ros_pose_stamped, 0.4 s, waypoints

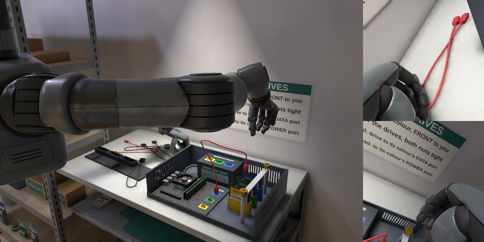R 700 -175 278, -4 13 -99, 98 18 -2, 26, tips 17 26 124, 25 68 125, 6 68 124, -13 40 67. L 717 310 -1, 1 -1 -100, -94 34 -1, 0, tips 18 -38 108, 24 -51 109, 6 -44 75, -13 -40 67. Base. Camera 10 -790 636, 51 79 -34, 83 -55 -3
right_pose: {position: {x: 0.6997, y: -0.1748, z: 0.2779}, orientation: {x: -0.641, y: -0.764, z: -0.037, w: 0.057}}
right_gripper: {position: 0.0262}
right_thumb: {thumb_x: 0.0167, thumb_y: 0.0256, thumb_z: 0.1237}
right_index: {index_x: 0.0255, index_y: 0.0684, index_z: 0.1249}
right_middle: {middle_x: 0.0056, middle_y: 0.0683, middle_z: 0.1243}
right_ring: {ring_x: -0.0131, ring_y: 0.0399, ring_z: 0.0667}
left_pose: {position: {x: 0.7174, y: 0.3105, z: -0.0008}, orientation: {x: -0.574, y: 0.819, z: -0.006, w: 0.001}}
left_gripper: {position: 0.0000}
left_thumb: {thumb_x: 0.0176, thumb_y: -0.0378, thumb_z: 0.1077}
left_index: {index_x: 0.0243, index_y: -0.0509, index_z: 0.1093}
left_middle: {middle_x: 0.0056, middle_y: -0.0438, middle_z: 0.0749}
left_ring: {ring_x: -0.0131, ring_y: -0.0403, ring_z: 0.0669}
base: {forward: 0.0000, left: 0.0000, turn_left: 0.000}

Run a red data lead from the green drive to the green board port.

right_pose: {position: {x: 0.7010, y: -0.1742, z: 0.2772}, orientation: {x: -0.641, y: -0.764, z: -0.037, w: 0.057}}
right_gripper: {position: 0.0260}
right_thumb: {thumb_x: 0.0168, thumb_y: 0.0259, thumb_z: 0.1237}
right_index: {index_x: 0.0251, index_y: 0.0685, index_z: 0.1249}
right_middle: {middle_x: 0.0056, middle_y: 0.0684, middle_z: 0.1243}
right_ring: {ring_x: -0.0133, ring_y: 0.0402, ring_z: 0.0662}
left_pose: {position: {x: 0.7155, y: 0.3112, z: -0.0017}, orientation: {x: -0.574, y: 0.819, z: -0.003, w: -0.001}}
left_thumb: {thumb_x: 0.0176, thumb_y: -0.0418, thumb_z: 0.1057}
left_index: {index_x: 0.0233, index_y: -0.0469, index_z: 0.1063}
left_middle: {middle_x: 0.0056, middle_y: -0.0438, middle_z: 0.0705}
left_ring: {ring_x: -0.0132, ring_y: -0.0404, ring_z: 0.0622}
